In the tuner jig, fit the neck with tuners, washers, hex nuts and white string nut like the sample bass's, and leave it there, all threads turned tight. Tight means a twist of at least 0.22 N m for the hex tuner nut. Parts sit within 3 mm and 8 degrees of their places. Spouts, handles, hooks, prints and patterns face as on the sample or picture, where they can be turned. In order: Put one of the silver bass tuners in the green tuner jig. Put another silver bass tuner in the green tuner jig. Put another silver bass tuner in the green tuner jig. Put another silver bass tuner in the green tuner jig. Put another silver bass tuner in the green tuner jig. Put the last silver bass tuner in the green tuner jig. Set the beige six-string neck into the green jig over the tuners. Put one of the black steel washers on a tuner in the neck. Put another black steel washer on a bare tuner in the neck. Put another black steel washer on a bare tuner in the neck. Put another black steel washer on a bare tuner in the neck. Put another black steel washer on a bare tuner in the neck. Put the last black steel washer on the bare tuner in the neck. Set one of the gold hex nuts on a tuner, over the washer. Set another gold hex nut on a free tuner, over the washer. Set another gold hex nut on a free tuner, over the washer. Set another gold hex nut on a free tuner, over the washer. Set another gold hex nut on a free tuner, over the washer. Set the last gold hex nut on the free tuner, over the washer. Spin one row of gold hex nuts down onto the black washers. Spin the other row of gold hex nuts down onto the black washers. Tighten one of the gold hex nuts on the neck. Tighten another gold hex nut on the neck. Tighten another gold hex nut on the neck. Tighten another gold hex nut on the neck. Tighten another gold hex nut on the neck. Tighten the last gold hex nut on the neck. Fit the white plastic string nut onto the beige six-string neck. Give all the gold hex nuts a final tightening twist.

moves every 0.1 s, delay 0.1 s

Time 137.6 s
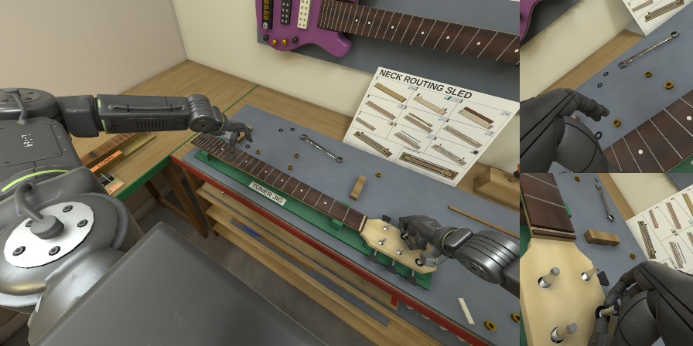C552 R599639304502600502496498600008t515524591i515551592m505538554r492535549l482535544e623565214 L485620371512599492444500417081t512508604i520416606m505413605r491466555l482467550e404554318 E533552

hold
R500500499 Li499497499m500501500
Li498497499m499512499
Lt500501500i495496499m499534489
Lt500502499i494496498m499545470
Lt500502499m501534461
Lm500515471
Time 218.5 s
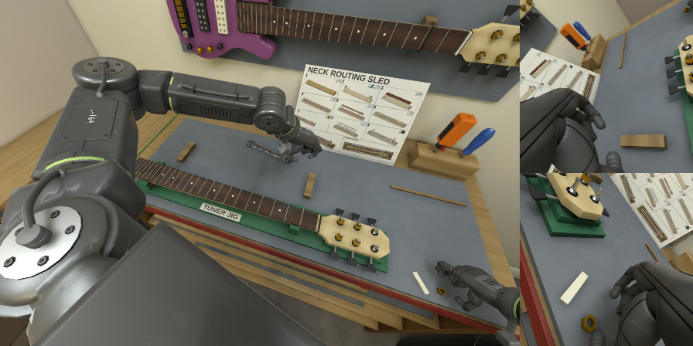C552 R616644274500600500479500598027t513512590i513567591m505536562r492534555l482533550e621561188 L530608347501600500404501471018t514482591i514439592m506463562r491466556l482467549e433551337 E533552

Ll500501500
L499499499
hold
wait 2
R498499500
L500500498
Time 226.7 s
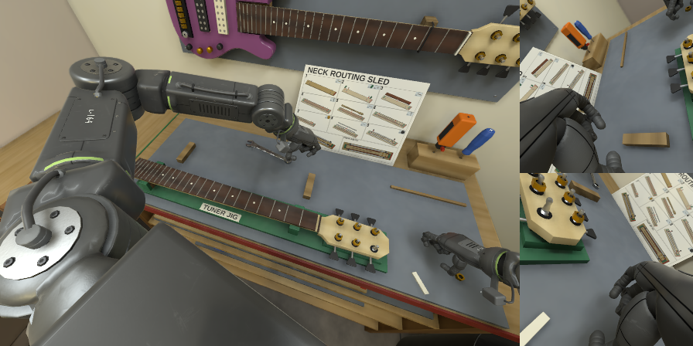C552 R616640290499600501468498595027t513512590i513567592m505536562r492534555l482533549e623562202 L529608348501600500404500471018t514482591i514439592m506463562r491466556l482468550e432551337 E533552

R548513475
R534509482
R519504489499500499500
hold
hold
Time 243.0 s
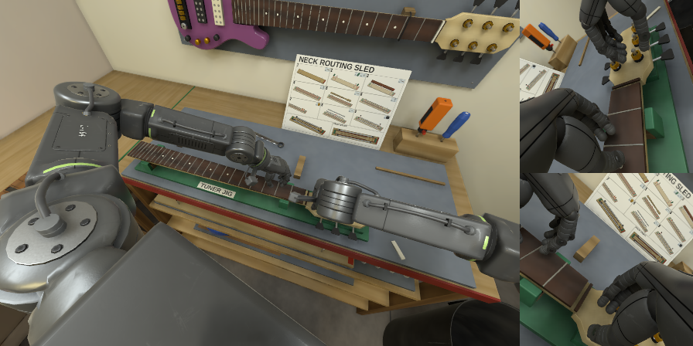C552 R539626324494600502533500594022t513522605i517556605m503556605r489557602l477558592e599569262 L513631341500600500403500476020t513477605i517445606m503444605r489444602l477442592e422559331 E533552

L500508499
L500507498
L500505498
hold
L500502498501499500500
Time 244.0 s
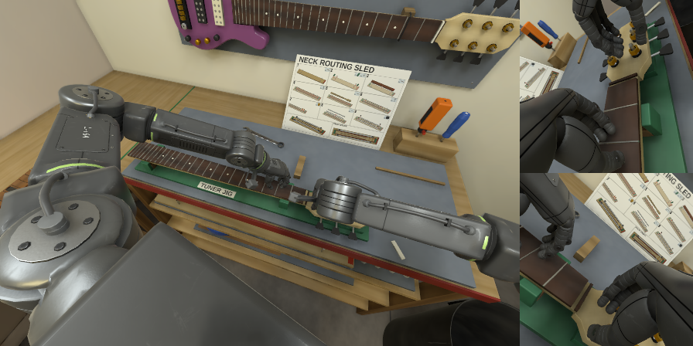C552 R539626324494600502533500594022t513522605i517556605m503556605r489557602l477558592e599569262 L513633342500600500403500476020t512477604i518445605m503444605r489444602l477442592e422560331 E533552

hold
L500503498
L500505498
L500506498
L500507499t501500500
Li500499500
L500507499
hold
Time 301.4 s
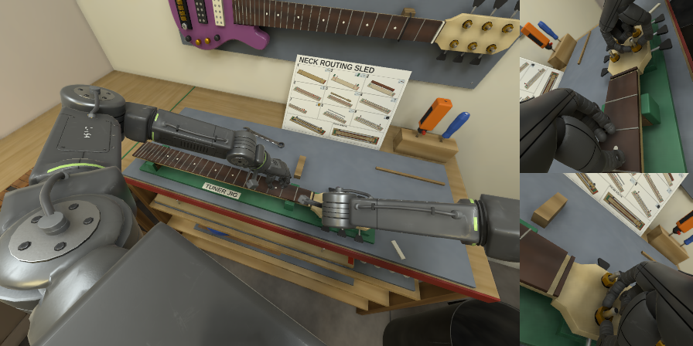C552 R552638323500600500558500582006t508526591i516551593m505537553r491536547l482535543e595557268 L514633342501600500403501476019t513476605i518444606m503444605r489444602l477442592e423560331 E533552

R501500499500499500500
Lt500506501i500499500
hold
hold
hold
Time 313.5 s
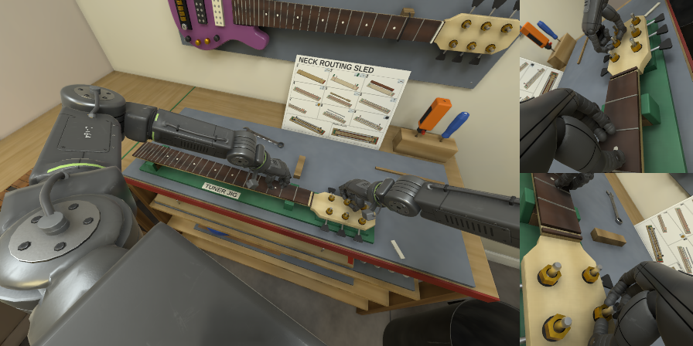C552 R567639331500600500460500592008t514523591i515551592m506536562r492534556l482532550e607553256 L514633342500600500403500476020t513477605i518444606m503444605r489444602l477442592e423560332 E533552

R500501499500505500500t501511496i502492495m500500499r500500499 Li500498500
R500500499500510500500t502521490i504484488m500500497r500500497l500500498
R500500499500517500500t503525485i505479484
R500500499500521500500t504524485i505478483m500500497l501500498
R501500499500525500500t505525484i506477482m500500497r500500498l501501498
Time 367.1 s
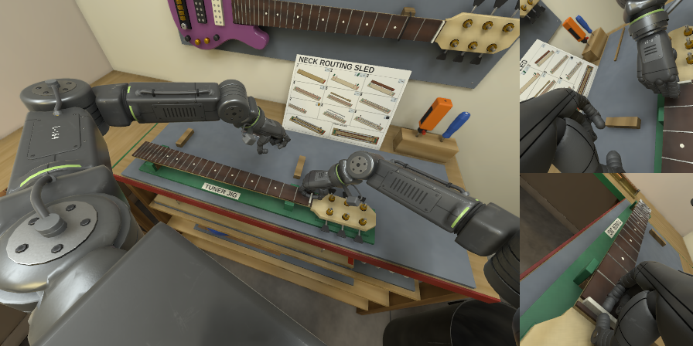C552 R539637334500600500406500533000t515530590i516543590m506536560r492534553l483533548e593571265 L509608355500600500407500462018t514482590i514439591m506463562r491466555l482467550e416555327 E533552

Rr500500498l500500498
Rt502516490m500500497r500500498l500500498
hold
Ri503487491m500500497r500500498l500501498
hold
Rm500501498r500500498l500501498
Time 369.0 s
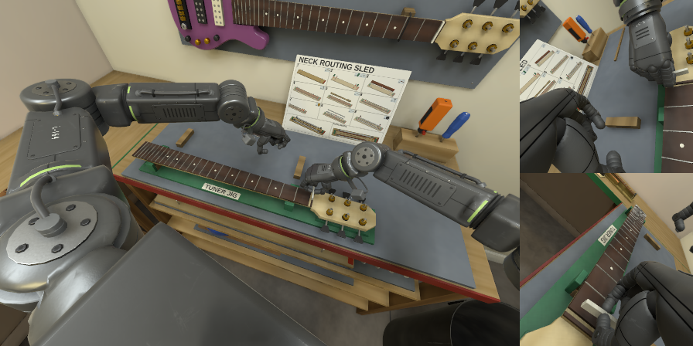C552 R539628334500600500406500533000t514530590i516543591m506537553r491535547l482535542e596565265 L509608355500600500407500462018t514482590i514439591m506463562r491466555l482467550e416555327 E533552

R500493497
R499502497
R499511497
R499519497
R500523497
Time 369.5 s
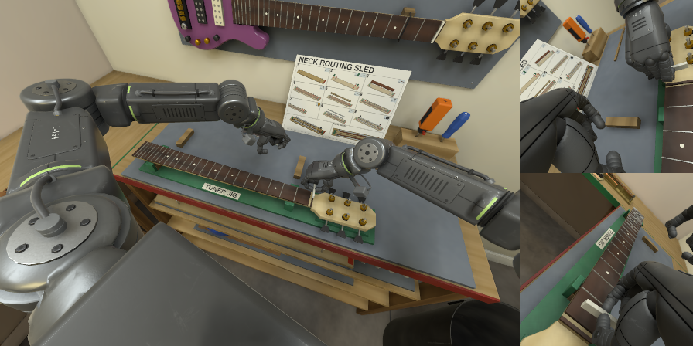C552 R539626333500600500406500533000t514530590i516543591m506537553r491535547l482535542e596564265 L509608355500600500407500462018t514482590i514439591m506463562r491466555l482467550e416556327 E533552

R500522498
R501518498
R500513498
R500508498
R500505499
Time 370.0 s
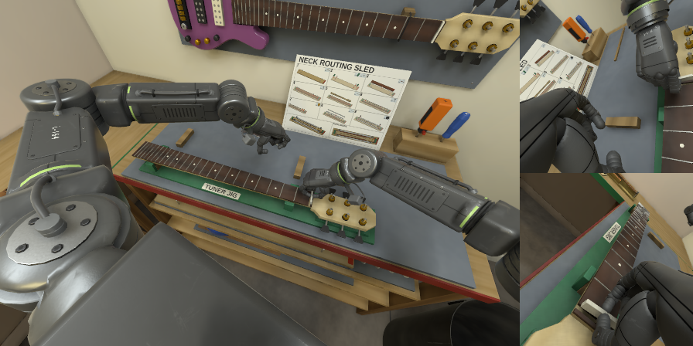C552 R539634333500600500406500533000t514530590i516543591m506537553r491535547l482535542e595569264 L509608355500600500407500462018t514482590i514439591m506463562r491466555l482467550e416555327 E533552

hold
hold
R500499498
hold
hold
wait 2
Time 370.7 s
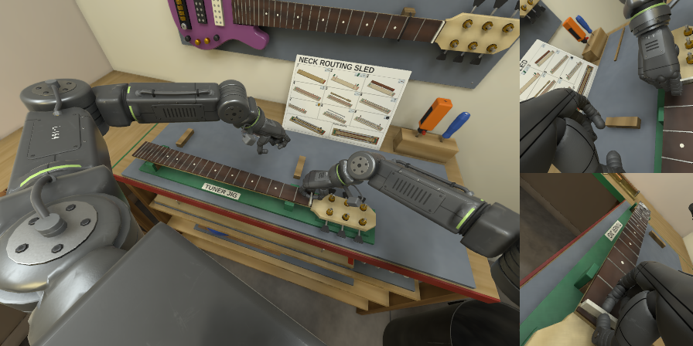C552 R538636333500600500406500533000t514530590i516543591m506537553r491535547l482535542e594570264 L509608355500600500407500462018t514482590i514439591m506463562r491466555l482467550e416556327 E533552

R501499498500505504500t504517489i503487491r500501500
R502500498501510507500
R502500498501510507500
Re504501496
hold
hold
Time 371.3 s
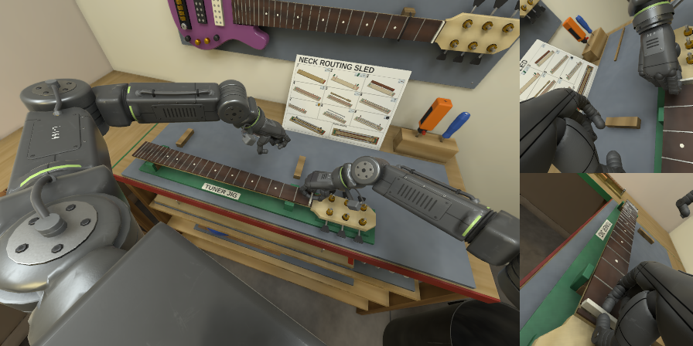C552 R539636333493600501409493542000t514530591i516543591m506537553r492536547l482535542e597572262 L509608355500600500407500462018t514482590i514439591m506463562r491466555l482467550e416556327 E533552

hold
hold
R500499498501498499500
R500499498501496499500
hold
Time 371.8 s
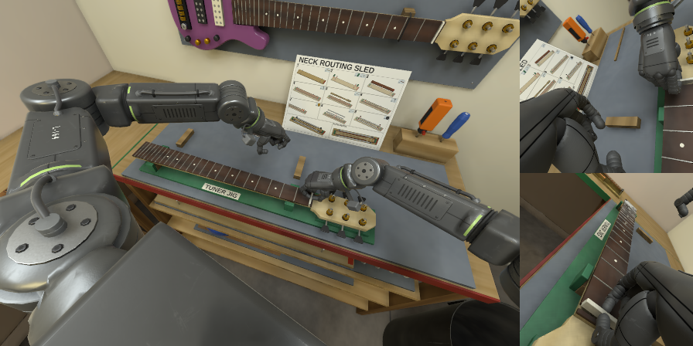C552 R539636333493600501409493542000t514530591i516543591m506537553r492536547l482535542e597571262 L509608355500600500407500462018t514482590i514439591m506463562r491466555l482467550e416556327 E533552

R500500498
hold
R500500499
R500500499
hold
R500500498
hold
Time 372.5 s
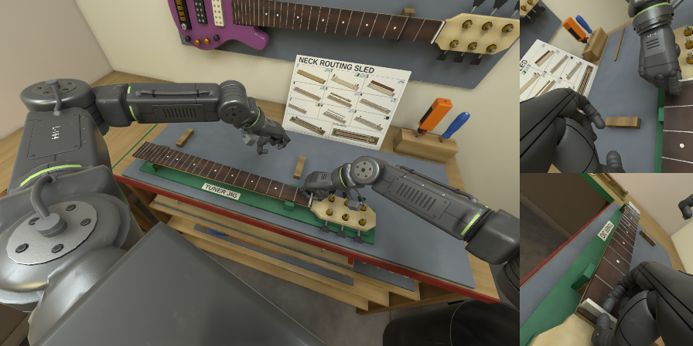C552 R539636333494600502408494539000t514530591i516543591m506537553r492536547l482535542e596572262 L509608355500600500407500462018t514482590i514439591m506463562r491466555l482467550e416556327 E533552

R500500498
hold
hold
hold
R500500499
hold
hold
hold
R500500498
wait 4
R501498498
R501495498501500499500
R501488498
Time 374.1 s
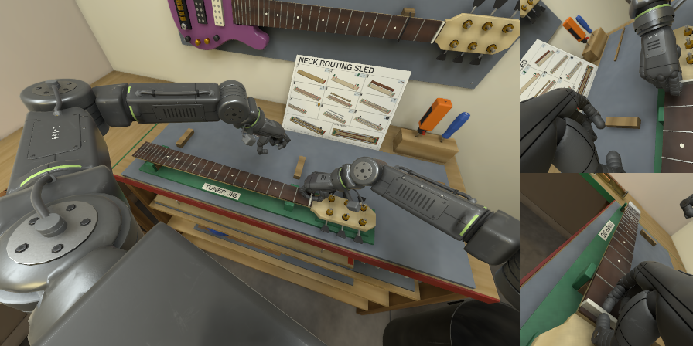C552 R539637333494600502408494539000t514530591i516543591m506537553r492536547l482535542e596572262 L509608355500600500407500462018t514482590i514439591m506463562r491466555l482467550e416556327 E533552

R500480498
R501471498
R500464498
R501460499e506477501
R500461498e506477500
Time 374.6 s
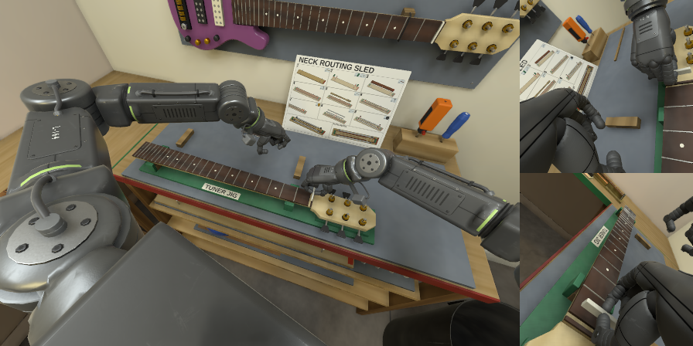C552 R539627333495600503408494539000t514530591i516543591m506537553r492536547l482535542e598567262 L509608355500600500407500462018t514482590i514439591m506463562r491466555l482467550e416556327 E533552

R500469498e504483500
R500480498e501489502
R500492499
R500503499
R500516499
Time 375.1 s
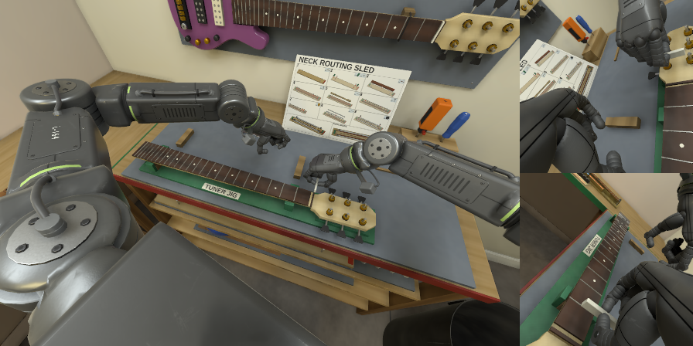C552 R539617333495600502408494539000t514530591i516543591m506537553r492536547l482535542e600560262 L509608355500600500407500462018t514482590i514439591m506463562r491466555l482467550e416555327 E533552

R500527498
R500534498
R501536498
R500532498
R500526498
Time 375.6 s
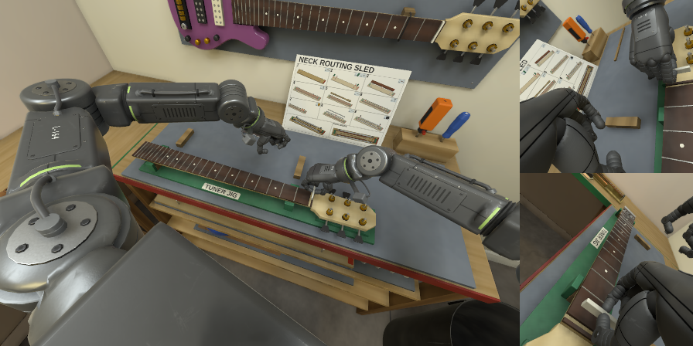C552 R539629333495600502408494539000t514530591i516543591m506537553r492536547l482535542e598566262 L509608355500600500407500462018t514482590i514439591m506463562r491466555l482467550e416555327 E533552

R500518498
R500511498i503488492
R500506498
R500503499
hold
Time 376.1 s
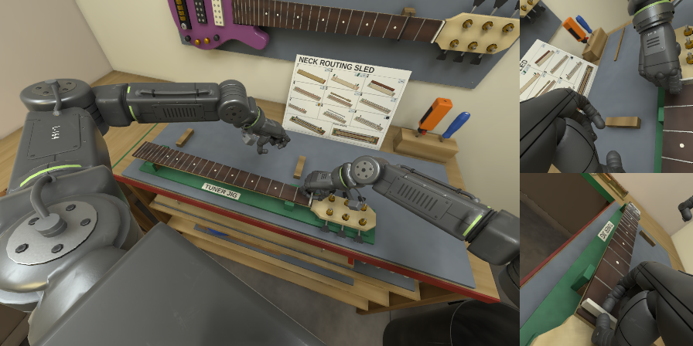C552 R539636333495600502408494539000t514530591i516543591m506537553r492536547l482535542e597572262 L509608355500600500407500462018t514482590i514439591m506463562r491466555l482467550e416555327 E533552

hold
hold
R501499498500500501500
hold
hold
R501500498
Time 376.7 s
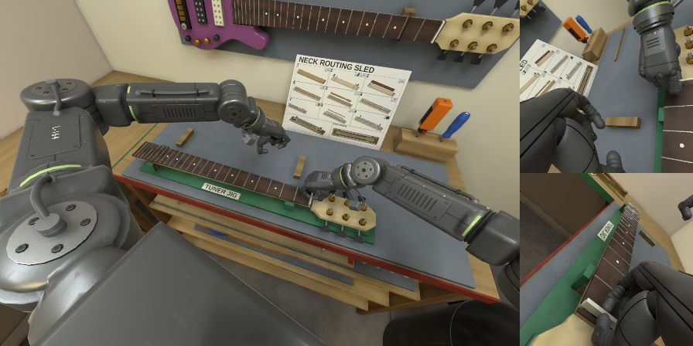C552 R539636333494600502408494539000t514530591i516543591m506537553r492536547l482535542e597572262 L509608355500600500407500462018t514482590i514439591m506463562r491466555l482467550e416555327 E533552

hold
R500500498
R500500498
hold
R500500498
Re498499503
R500500499
R500500499
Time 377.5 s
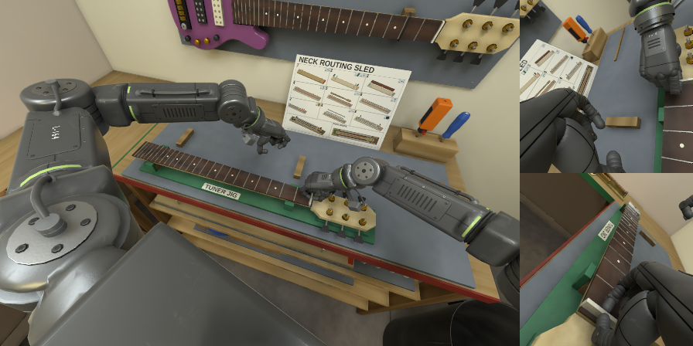C552 R539636332494600502408494539000t514530591i516543591m506537553r492536547l482535542e597572262 L509608355500600500407500462018t514482590i514439591m506463562r491466555l482467550e416555327 E533552

hold
hold
R500501498
hold
hold
hold
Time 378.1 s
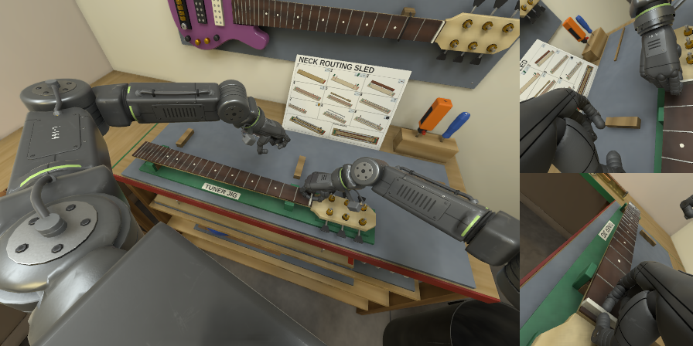C552 R539637333494600502408494539000t515530590i516544591m506537553r492536547l482535542e596572262 L509608355500600500407500462018t514482590i514439591m506463562r491466555l482467550e416556327 E533552

hold
Rt502509495i502493496
Rt499500500i500499500
Rt500499500i500501500
Rt500498500i500502500
Rt501498500i500503500
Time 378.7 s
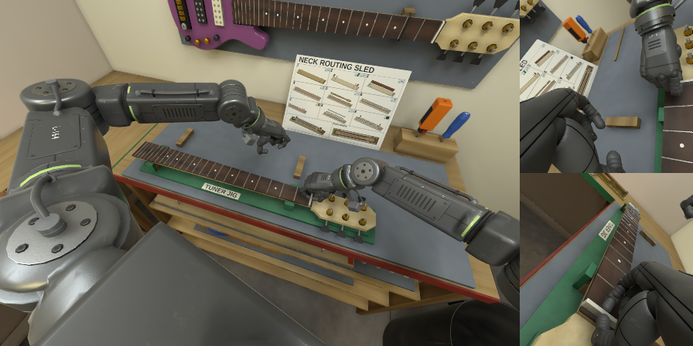C552 R539637333494600502408494539000t514529591i516544592m506537553r492536547l482535542e596572262 L509608355500600500407500462018t514482590i514439591m506463562r491466555l482467550e416555327 E533552

Rt500497500i499503500
Rt500494500i499509500m500499503r500499503l500499503
Rt500496500i499508500m500499506
Rt500498500m500499506r500498506l500498505
Rm499500505r500500503l500500503
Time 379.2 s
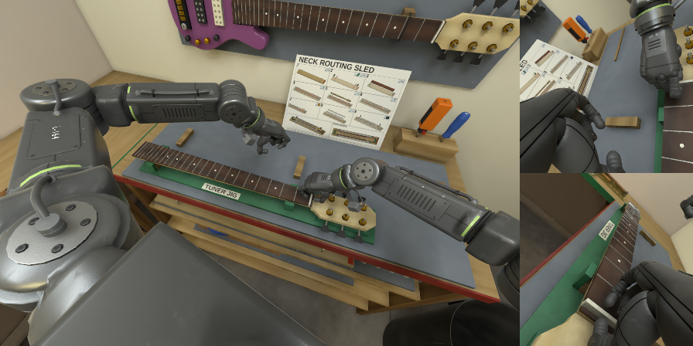C552 R539637333494600502408494539009t515523591i515554592m506536557r492535550l482534545e596572262 L509608355500600500407500462018t514482590i514439591m506463562r491466555l482467550e416555327 E533552

Rm499500503r500500503l500500502
Rm500501502l501500501
Rr500500502l500500501
Rm500500501l500500501
R500497499m500500501l500500501
R501496499r500499501
R501495499
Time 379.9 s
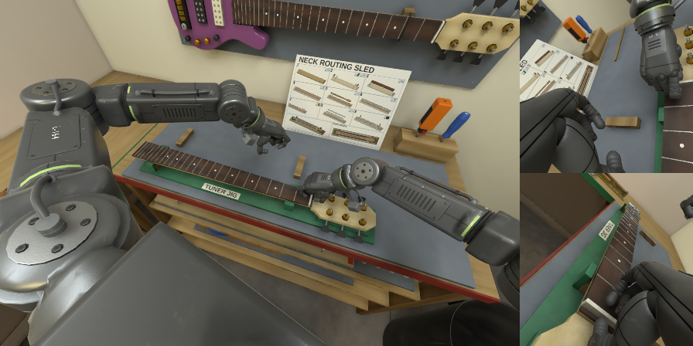C552 R539637333494600502408494539010t515524591i515555592m505536562r492535554l482533549e596572262 L509608355500600500407500462018t514482590i514439591m506463562r491466555l482467550e416556327 E533552

Rl501500501
R500498498
hold
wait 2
R500501499t500505500i501495500
R500503499
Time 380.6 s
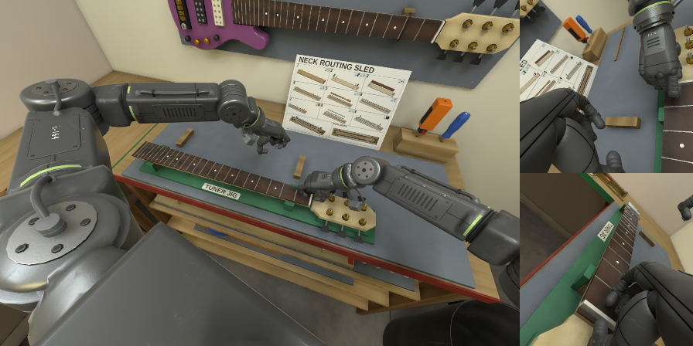C552 R539636333494600502408494539010t515523591i515555592m505537562r492534555l482533550e597572262 L509608355500600500407500462018t514482590i514439591m506463562r491466555l482467550e416556327 E533552

Ri500495500
R500502498t500502500i500495500
Ri500495500
Rt500501500i501495500
Rt500503500i501495500
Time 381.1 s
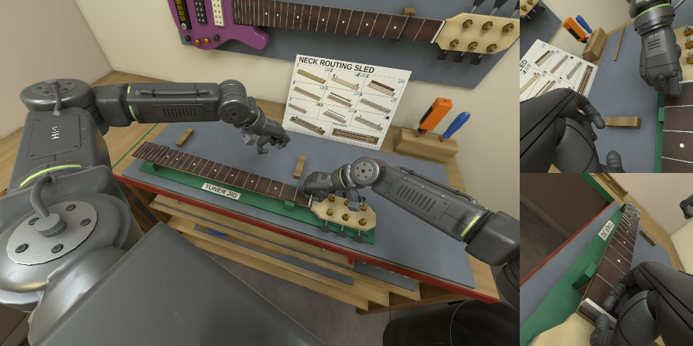C552 R539637333494600502408494539000t515529591i515547592m505537562r492534555l482533550e596572262 L509608355500600500407500462018t514482590i514439591m506463562r491466555l482467550e416556327 E533552

Rt500504500
Rt500501499i500499499
Rt500503497i500497497m500500499r500500499l500500499
Rt501506496i501494495m500500497r500500497l500500498
hold
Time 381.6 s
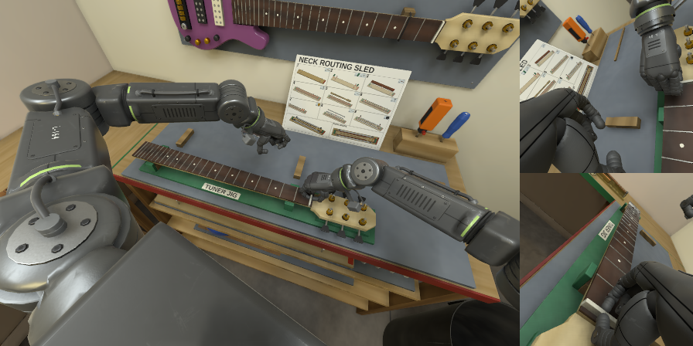C552 R539637333494600502408494539000t514530590i516544592m505537562r492534555l482533550e596572262 L509608355500600500407500462018t514482590i514439591m506463562r491466555l482467550e416556327 E533552

Rt501507497m500500497l500500498
Ri501494497m500500497r500500498l501500498
Rr500500498
Rm500500497r500500498l500500498
R501498499
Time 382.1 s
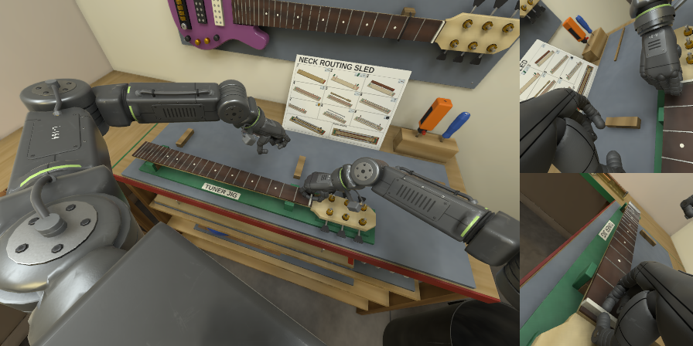C552 R539637333494600502408494539000t515530590i516544592m506537557r492534551l483533547e596572262 L509608355500600500407500462018t514482590i514439591m506463562r491466555l482467550e416556327 E533552

Rm500500498r500500498l500500498
Rm500500498r500500498
R500499498
hold
Rm500501499r500501499l500501499
hold
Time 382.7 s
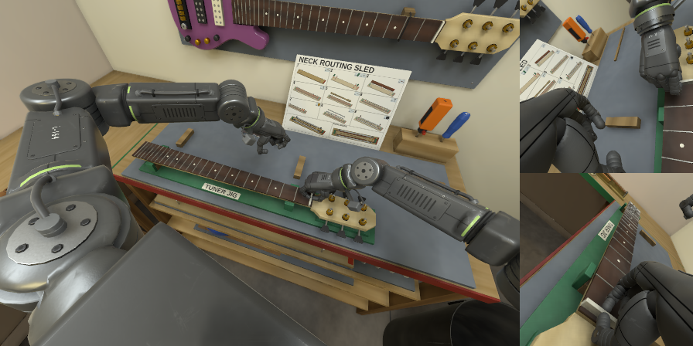C552 R539637333494600502408494539000t515530590i516544592m506537554r492534548l482534544e596572262 L509608355500600500407500462018t514482590i514439591m506463562r491466555l482467550e416556327 E533552

R500497498
R500495498
R500491499t501506497r499501499l500501499
R501487499
R501484499
R502481499500501500500
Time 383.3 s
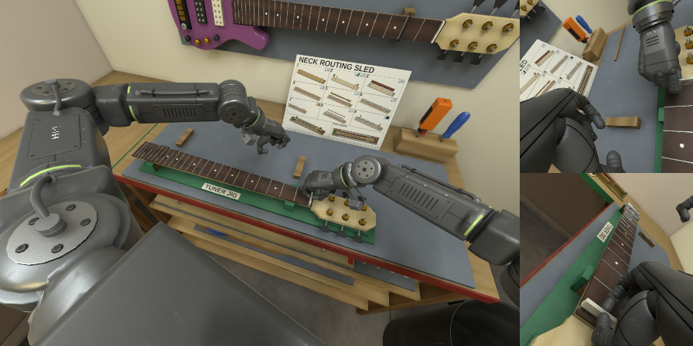C552 R539634333494600502408494539000t514530590i516544592m506538553r491535547l482535543e597571262 L509608355500600500407500462018t514482590i514439591m506463562r491466555l482467550e416556327 E533552

R506479502500507500500e506484500
R513479508500514500500e508480498
R521488514500524500500e508480498
R528500518500531501500e507485497
R532510520500535501500
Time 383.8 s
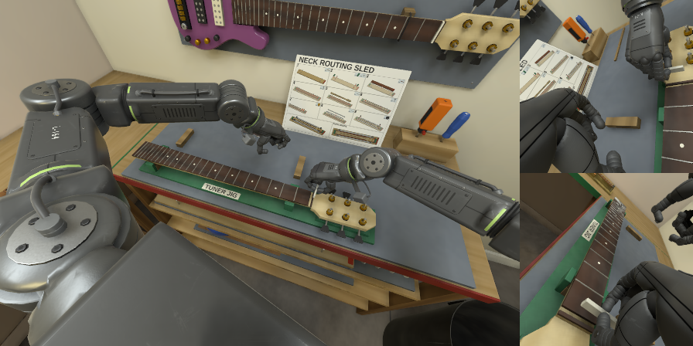C552 R542627335494600503414494550000t514530590i516544592m506538553r491535547l482535543e600565261 L509608355500600500407500462018t514482590i514439591m506463562r491466555l482467550e416556327 E533552

R533514521500536501500
R533515522500537500500
R533515522501537500500
R532514522501537499500
R533514522501537499500e490508509
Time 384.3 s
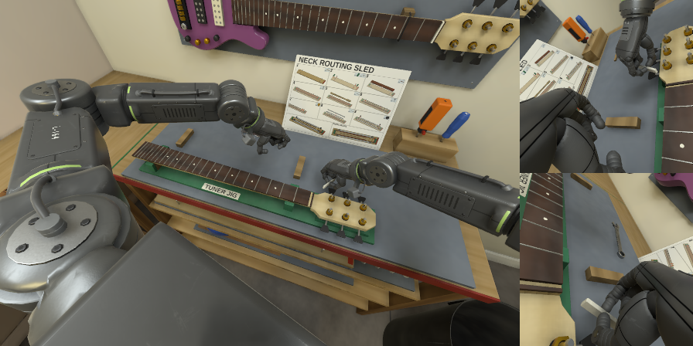C552 R555633345495600504449494586000t514530590i516544592m506538553r491535547l482535543e600559262 L509608355500600500407500462018t514482590i514439591m506463562r491466555l482467550e416556327 E533552

R533515523501537500500
R534515523501537500500
R534515523501538500500
R533516522500537499500
R532518521500536499500
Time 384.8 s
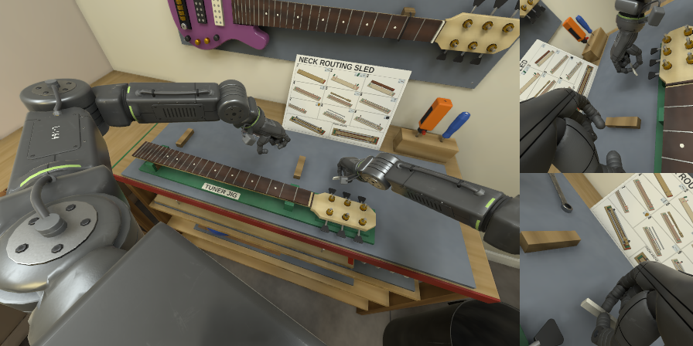C552 R569639354498600506498494600000t514530590i516544592m506538553r491535547l482535543e596564265 L509608355500600500407500462018t514482590i514439591m506463562r491466555l482467550e416555327 E533552

R528519519500533499500
R520518512501523499500
R511516505501513499500
R504511500
hold
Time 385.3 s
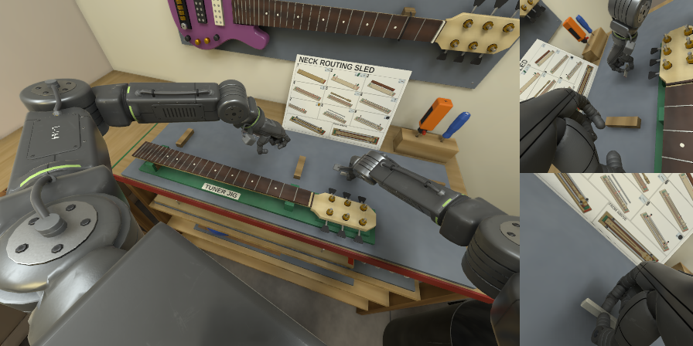C552 R579646362501600506537494593000t515530590i516544592m506538553r491535547l482535543e586573269 L509608355500600500407500462018t514482590i514439591m506463562r491466555l482467550e416555327 E533552

hold
hold
hold
R500501498
R501502498500501500500
R501505498
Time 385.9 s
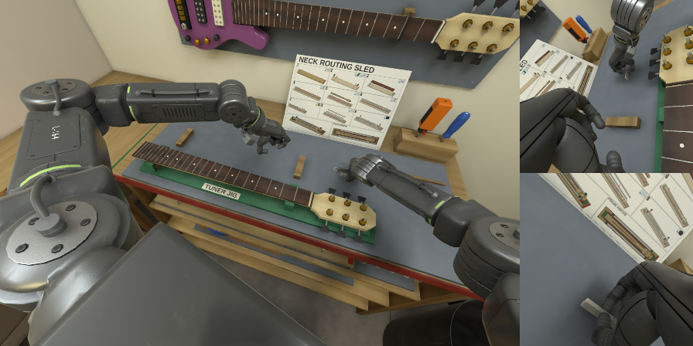C552 R579648362501600507538493592000t515530590i516544592m506538553r491535547l482535543e585574270 L509608355500600500407500462018t514482590i514439591m506463562r491466555l482467550e416555327 E533552

R501506498
R501506498
R501504499501501499500
R500502499
hold
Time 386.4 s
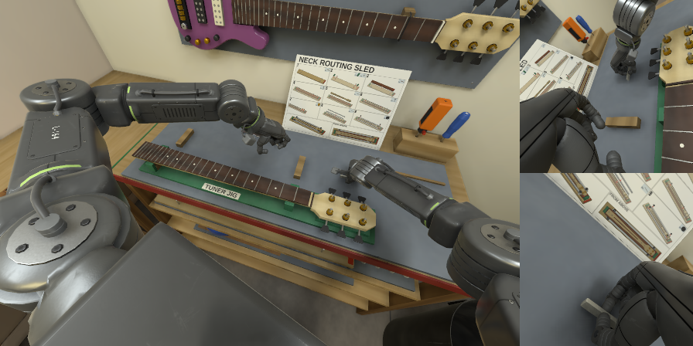C552 R580650362501600507539493592000t515530590i516544592m506538553r491535547l482535543e584576270 L509608355500600500407500462018t514482590i514439591m506463562r491466555l482467550e416555327 E533552

R500500498500500500500
hold
hold
hold
Rt501503499i501497498
